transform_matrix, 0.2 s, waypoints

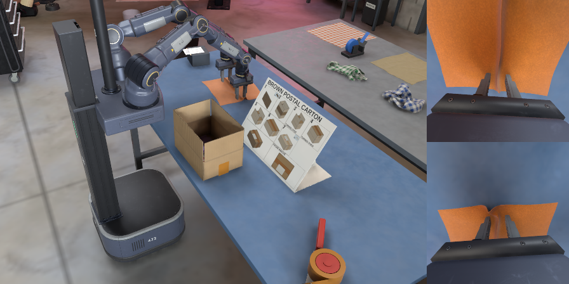R 612 -93 13, 0 0 -100, -100 10 0, 32. L 636 105 13, 0 0 -100, -99 10 0, 33. Base. Camera -367 -1591 1083, 38 69 -61, 88 -47 1
right matrix: -0.095 -0.995 0.001 0.612 -0.995 0.095 0.000 -0.093 0.000 0.000 -1.000 0.013; gripper: 0.032
left matrix: -0.100 -0.995 0.004 0.636 -0.995 0.100 -0.003 0.105 0.003 -0.004 -1.000 0.013; gripper: 0.033
base: 0.000 0.000 0.000

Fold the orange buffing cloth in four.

right matrix: -0.095 -0.995 -0.001 0.611 -0.995 0.095 0.001 -0.093 -0.001 0.001 -1.000 0.010; gripper: 0.029
left matrix: -0.101 -0.995 0.002 0.636 -0.995 0.101 -0.002 0.105 0.001 -0.002 -1.000 0.011; gripper: 0.029
